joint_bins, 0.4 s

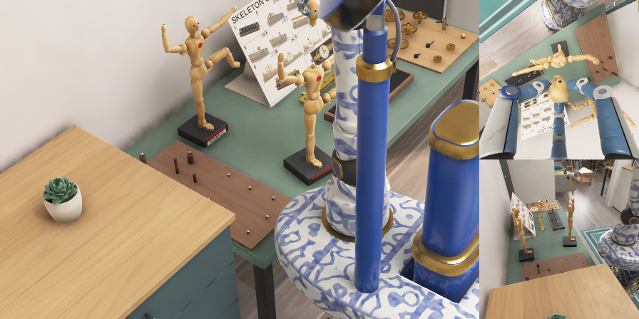R joints 25 2 -16 78 2 99 -72, 357 -234 1242, 1 1 -100, 86 51 1, 31, tips 0 -25 146, 20 11 146, -19 11 146. Torso joints 510. Base. Camera -543 1024 2121, 52 -55 -65, -77 -63 -8

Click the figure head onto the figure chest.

126 122 128 181 126 80 129 28 128 128 128 128 128 128 128 128 128 128 128 128 128
